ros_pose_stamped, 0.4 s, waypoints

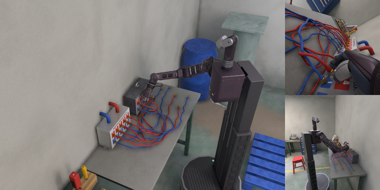R 520 -311 112, 21 -11 -97, 46 89 0, 12, tips 10 27 105, 20 50 105, 5 53 105, -8 36 47, -18 35 43. Base. Camera 683 1366 1508, -6 -78 -62, -99 10 -3
pose: {position: {x: 0.5198, y: -0.3112, z: 0.1124}, orientation: {x: 0.237, y: 0.964, z: -0.029, w: 0.118}}
gripper: {position: 0.0119}
thumb: {thumb_x: 0.0103, thumb_y: 0.0271, thumb_z: 0.1046}
index: {index_x: 0.0196, index_y: 0.0499, index_z: 0.1053}
middle: {middle_x: 0.0050, middle_y: 0.0532, middle_z: 0.1053}
ring: {ring_x: -0.0083, ring_y: 0.0358, ring_z: 0.0473}
little: {little_x: -0.0182, little_y: 0.0348, little_z: 0.0427}
base: {forward: 0.0000, left: 0.0000, turn_left: 0.000}

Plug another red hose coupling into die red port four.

pose: {position: {x: 0.5261, y: -0.3161, z: 0.1128}, orientation: {x: 0.241, y: 0.963, z: -0.029, w: 0.119}}
gripper: {position: 0.0006}
thumb: {thumb_x: 0.0160, thumb_y: 0.0490, thumb_z: 0.0957}
index: {index_x: 0.0179, index_y: 0.0408, index_z: 0.1015}
middle: {middle_x: 0.0049, middle_y: 0.0427, middle_z: 0.1011}
ring: {ring_x: -0.0085, ring_y: 0.0354, ring_z: 0.0467}
little: {little_x: -0.0177, little_y: 0.0340, little_z: 0.0434}
base: {forward: 0.0000, left: -0.0001, turn_left: 0.000}
